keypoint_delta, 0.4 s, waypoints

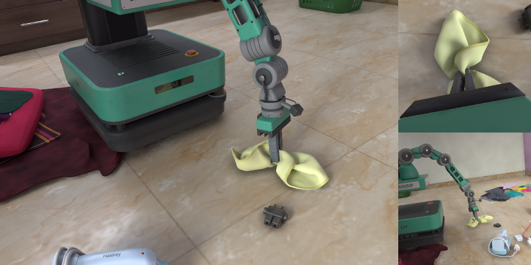R 194 578 747, 11 99 -9, -64 0 -77, 6. Camera 604, -3 54 84, 100 6 0

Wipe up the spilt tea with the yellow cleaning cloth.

R500411499498499498504499505
